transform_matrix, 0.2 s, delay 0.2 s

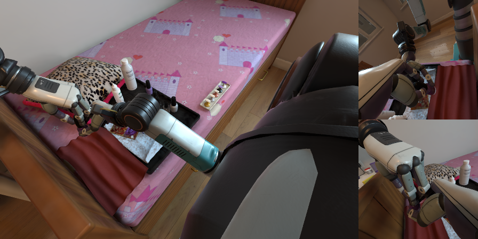R 511 -111 190, 37 71 -60, 88 -48 -3, 5, tips 23 27 123, 16 63 122, 7 32 70, -8 29 65, -17 31 56. L 515 -108 228, 0 0 -100, 73 68 0, 13, tips 18 -34 121, 25 -61 122, 7 -62 123, -8 -29 64, -17 -31 57. Camera 117 -58 614, 36 -47 -81, -79 -61 0
right matrix: 0.305 0.877 0.371 0.511 0.513 -0.479 0.712 -0.111 0.802 -0.027 -0.596 0.190; gripper: 0.005; thumb: 0.023 0.027 0.123; index: 0.016 0.063 0.122; middle: 0.007 0.032 0.070; ring: -0.008 0.029 0.065; little: -0.017 0.031 0.056
left matrix: -0.681 0.732 -0.004 0.515 0.732 0.681 0.000 -0.108 0.003 -0.003 -1.000 0.228; gripper: 0.013; thumb: 0.018 -0.034 0.121; index: 0.025 -0.061 0.122; middle: 0.007 -0.062 0.123; ring: -0.008 -0.029 0.064; little: -0.017 -0.031 0.057

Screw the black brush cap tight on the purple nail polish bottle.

right matrix: 0.298 0.882 0.364 0.511 0.515 -0.470 0.717 -0.111 0.804 -0.027 -0.594 0.192; gripper: 0.000; thumb: 0.021 0.068 0.102; index: 0.024 0.024 0.104; middle: 0.007 0.032 0.071; ring: -0.008 0.029 0.063; little: -0.017 0.031 0.058
left matrix: -0.675 0.738 -0.002 0.515 0.738 0.675 0.001 -0.108 0.002 -0.001 -1.000 0.227; gripper: 0.000; thumb: 0.009 -0.065 0.104; index: 0.020 -0.041 0.116; middle: 0.006 -0.045 0.114; ring: -0.008 -0.029 0.063; little: -0.016 -0.031 0.057
